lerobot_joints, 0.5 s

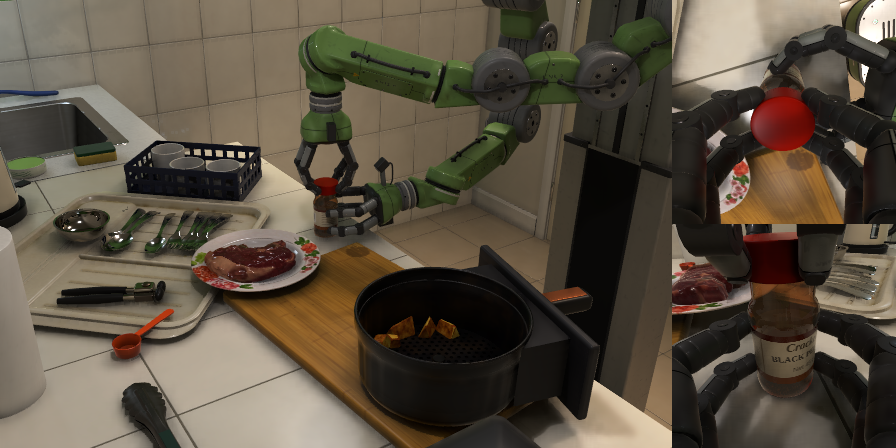R joints -18 -33 30 88 83 35 -7, 547 -178 38, 97 -21 -11, -21 -98 0, 41, tips 18 -28 146, 18 29 146, -18 29 146, -18 -28 146. L joints -39 47 28 30 132 131 154, 550 -178 105, 0 -1 -100, -95 30 0, 25, tips 19 19 146, 18 -22 146, -18 -22 146, -18 20 146. Torso joints 757. Camera 1182 883 622, -47 -77 -44, -85 53 -1
{"right_j1.pos": -18.0, "right_j2.pos": -33.4, "right_j3.pos": 29.8, "right_j4.pos": 87.6, "right_j5.pos": 82.6, "right_j6.pos": 34.5, "right_j7.pos": -6.9, "right_grip.pos": 33, "right_thumb_x.pos": 18.3, "right_thumb_y.pos": -28.0, "right_thumb_z.pos": 145.9, "right_index_x.pos": 18.4, "right_index_y.pos": 29.1, "right_index_z.pos": 145.9, "right_middle_x.pos": -18.4, "right_middle_y.pos": 29.0, "right_middle_z.pos": 145.9, "right_ring_x.pos": -18.4, "right_ring_y.pos": -28.2, "right_ring_z.pos": 145.9, "left_j1.pos": -38.6, "left_j2.pos": 46.5, "left_j3.pos": 27.6, "left_j4.pos": 30.3, "left_j5.pos": 132.4, "left_j6.pos": 131.0, "left_j7.pos": 153.5, "left_grip.pos": 20, "left_thumb_x.pos": 18.7, "left_thumb_y.pos": 19.5, "left_thumb_z.pos": 145.8, "left_index_x.pos": 18.4, "left_index_y.pos": -21.6, "left_index_z.pos": 145.6, "left_middle_x.pos": -18.4, "left_middle_y.pos": -21.8, "left_middle_z.pos": 145.7, "left_ring_x.pos": -18.4, "left_ring_y.pos": 20.1, "left_ring_z.pos": 145.5, "t1.pos": 757.3}

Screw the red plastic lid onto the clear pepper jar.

{"right_j1.pos": -17.9, "right_j2.pos": -33.4, "right_j3.pos": 29.8, "right_j4.pos": 87.5, "right_j5.pos": 82.7, "right_j6.pos": 34.4, "right_j7.pos": -7.0, "right_grip.pos": 21, "right_thumb_x.pos": 18.3, "right_thumb_y.pos": 0.1, "right_thumb_z.pos": 134.4, "right_index_x.pos": 18.4, "right_index_y.pos": -10.6, "right_index_z.pos": 127.6, "right_middle_x.pos": -18.4, "right_middle_y.pos": -10.5, "right_middle_z.pos": 128.3, "right_ring_x.pos": -18.4, "right_ring_y.pos": 10.5, "right_ring_z.pos": 128.5, "left_j1.pos": -38.7, "left_j2.pos": 46.5, "left_j3.pos": 26.8, "left_j4.pos": 30.5, "left_j5.pos": 132.9, "left_j6.pos": 130.2, "left_j7.pos": 154.0, "left_grip.pos": 8, "left_thumb_x.pos": 17.7, "left_thumb_y.pos": -7.0, "left_thumb_z.pos": 133.6, "left_index_x.pos": 22.4, "left_index_y.pos": 16.2, "left_index_z.pos": 125.8, "left_middle_x.pos": -14.4, "left_middle_y.pos": 16.1, "left_middle_z.pos": 124.8, "left_ring_x.pos": -14.4, "left_ring_y.pos": -16.0, "left_ring_z.pos": 126.5, "t1.pos": 756.9}
